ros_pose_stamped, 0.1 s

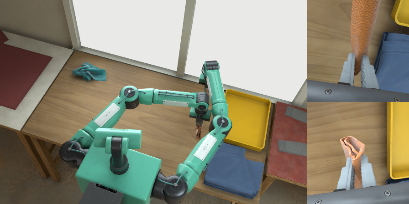R 800 -239 211, 1 -7 -100, 7 -100 7, 12. L 554 -252 212, 0 -7 -100, 6 -100 7, 11. Base. Camera -492 -304 1780, 56 18 -81, 34 -94 3
right_pose: {position: {x: 0.8001, y: -0.2385, z: 0.2107}, orientation: {x: 0.999, y: 0.036, z: 0.001, w: 0.033}}
right_gripper: {position: 0.0115}
left_pose: {position: {x: 0.5543, y: -0.2523, z: 0.2117}, orientation: {x: 0.999, y: 0.029, z: 0.001, w: 0.033}}
left_gripper: {position: 0.0113}
base: {forward: 0.0000, left: 0.0000, turn_left: 0.000}

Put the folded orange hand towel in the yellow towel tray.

right_pose: {position: {x: 0.8017, y: -0.2407, z: 0.2083}, orientation: {x: 0.999, y: 0.039, z: 0.001, w: 0.032}}
right_gripper: {position: 0.0067}
left_pose: {position: {x: 0.5554, y: -0.2547, z: 0.2103}, orientation: {x: 0.999, y: 0.031, z: 0.000, w: 0.032}}
left_gripper: {position: 0.0065}
base: {forward: 0.0207, left: -0.0375, turn_left: -0.011}
